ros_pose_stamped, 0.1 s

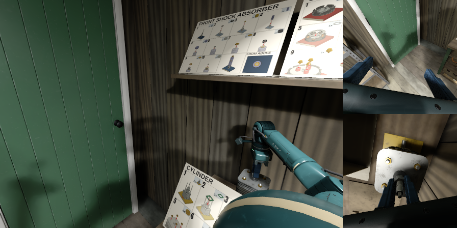R 172 -743 250, 0 0 -100, 37 -93 0, 20. L 418 265 499, 68 -51 -53, -73 -55 -41, 110. Base. Head -50 17. Camera 89 -71 692, 62 -73 -29, -76 -64 0
right_pose: {position: {x: 0.1724, y: -0.7434, z: 0.2496}, orientation: {x: -0.982, y: -0.190, z: -0.001, w: 0.002}}
right_gripper: {position: 0.0196}
left_pose: {position: {x: 0.4181, y: 0.2651, z: 0.4986}, orientation: {x: 0.734, y: -0.474, z: 0.486, w: 0.032}}
left_gripper: {position: 0.1100}
base: {forward: 0.0000, left: 0.0000, turn_left: 0.000}
head: {pan: -0.871, tilt: 0.295}

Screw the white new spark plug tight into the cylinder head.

right_pose: {position: {x: 0.1727, y: -0.7434, z: 0.2488}, orientation: {x: -0.999, y: 0.045, z: 0.003, w: -0.001}}
right_gripper: {position: 0.0004}
left_pose: {position: {x: 0.4180, y: 0.2652, z: 0.4987}, orientation: {x: 0.734, y: -0.474, z: 0.486, w: 0.032}}
base: {forward: 0.0001, left: 0.0000, turn_left: 0.000}
